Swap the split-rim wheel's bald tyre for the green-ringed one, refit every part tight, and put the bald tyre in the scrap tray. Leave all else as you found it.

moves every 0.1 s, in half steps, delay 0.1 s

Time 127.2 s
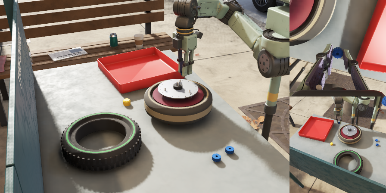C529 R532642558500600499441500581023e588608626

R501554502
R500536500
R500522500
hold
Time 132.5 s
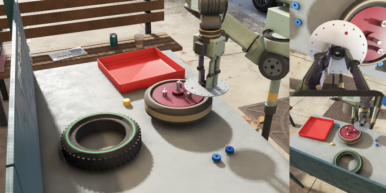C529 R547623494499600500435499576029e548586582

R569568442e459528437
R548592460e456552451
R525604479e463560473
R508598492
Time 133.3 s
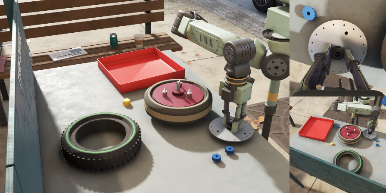C529 R563656481500600500435500576029e534601566

R500510502
hold
hold
R500502500500500500513
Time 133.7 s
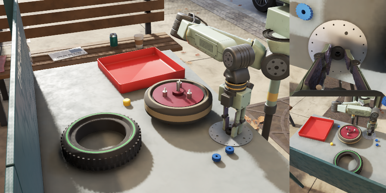C529 R563659481500600500435500576029e534603566

hold
hold
hold
hold
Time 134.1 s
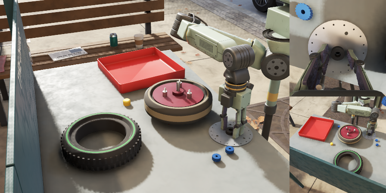C529 R563659481500600500435500576042e534603566

hold
R500490500
R500474500500502500500
R492450508500514500500
R480420522500532500500
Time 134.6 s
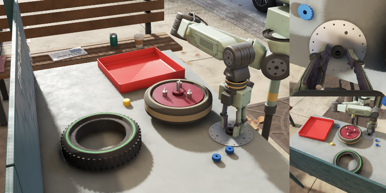C529 R563658481500600500435500576042e534602566

R466402541500558500500
R451392560502586500500
R440400572502604500486
R436414577500610500500e555472573
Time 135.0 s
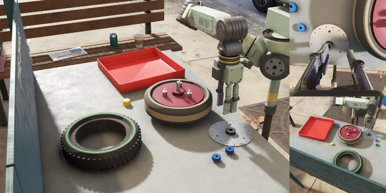C529 R557637489500600500470500595042e542592577

R436442577500612500500e546492566
R432474578500614498500e557484565
R432494578502614499500e550494559
R435500577502612500500e543500551
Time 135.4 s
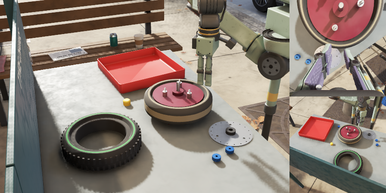C529 R543624505500600499550501587028e554587592

R437502574502608500500e543498545
R445502569502598500500e531506534
R457514553501578502500e522510528
R469538534501552502500
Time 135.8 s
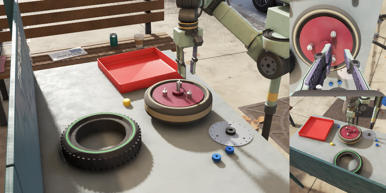C529 R530624521501600500597500526028e562588602

R485554519500528500500
R494558507500510500500
R498550500
R500536498
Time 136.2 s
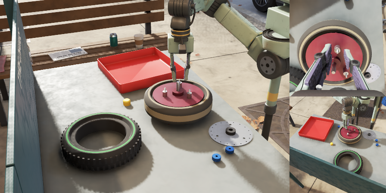C529 R526634526500600500600500500028e564591606

R500518500
R502506500
hold
R500500500
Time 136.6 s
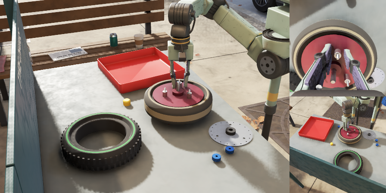C529 R526639526500600500600500500028e564593607

hold
R500500500500500500472
hold
hold
hold
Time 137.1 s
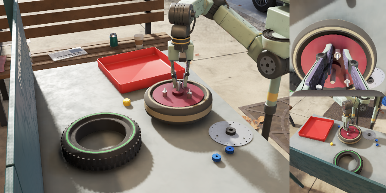C529 R526639526500600500600500500020e564593607

hold
hold
hold
hold
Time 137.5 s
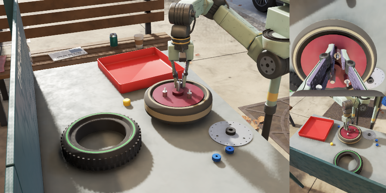C529 R526639526500600500600500500013e564593607

R500490500
R500474500
R500454500
R500438502
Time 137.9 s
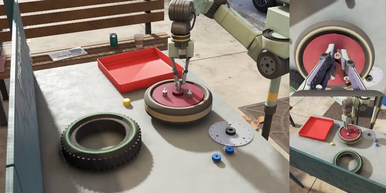C529 R526635526500600500600500500012e564592606

R497444514500506500500
R494470535500516500500
R487498565500530498500e533514535
R482518594500544500500e546528550
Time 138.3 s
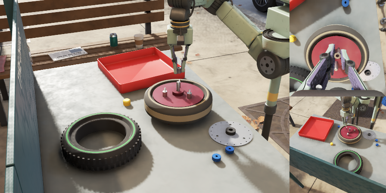C529 R525626531500600500600500492012e567588606

R478544610500550500500e558534557
R481572608500548500500
R484592587502538500500
R488600559502526500500
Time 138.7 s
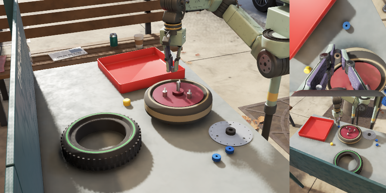C529 R520638553500600499591500458012e578596618

R493588529502514500500
R498574510
R500554502
R500534498
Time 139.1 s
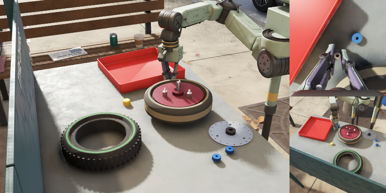C529 R519656559500600500587500450012e582604623

R500518500
hold
hold
R500500500500500500515
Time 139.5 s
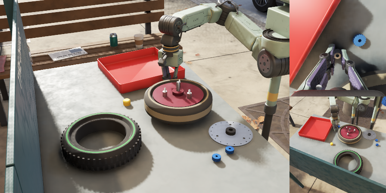C529 R519659559500600500587500450012e582606624

hold
hold
hold
hold
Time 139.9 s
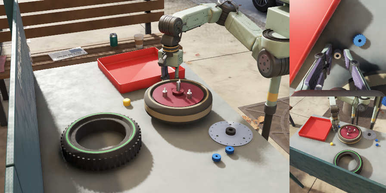C529 R519659559500600500587500450028e582606624

hold
R500498500
R500484500
R500462500
R499432496500502500500
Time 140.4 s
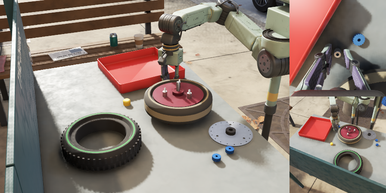C529 R519657559500600500587500450027e582606623

R499408487500504500500
R495394460500512500500
R489396432500520500500e447454453
R483412399500530500500e427454435
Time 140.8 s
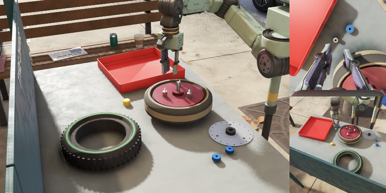C529 R519637553500600500583500445027e581597619

R481444382500536500500e417464425
R479470370500540500500e415474418
R480492374500540500500e425480418
R483502391498534500500e430496424
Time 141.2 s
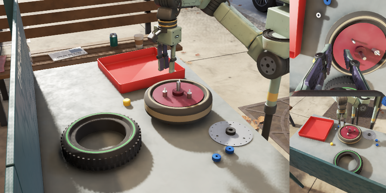C529 R515626531500600500569500427027e564589604

R487504408498528500500e443502435
R490518440498520500500e466506461
R495534468500510502500
R496550489500504502500
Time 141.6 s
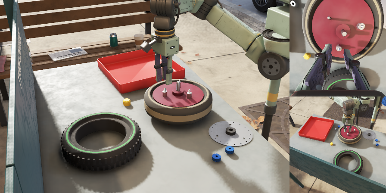C529 R512628511501600500551500414027e552588590

R499556498
R500544500
R502528500
hold
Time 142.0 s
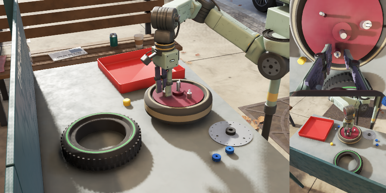C529 R512638510500600500550500414027e550591591

hold
R500500500
hold
R500500500500500500472
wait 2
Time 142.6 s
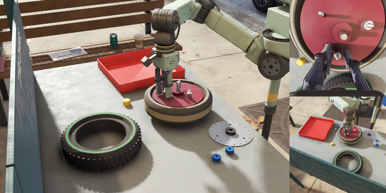C529 R512639510500600500550500414027e550592591

hold
hold
hold
hold
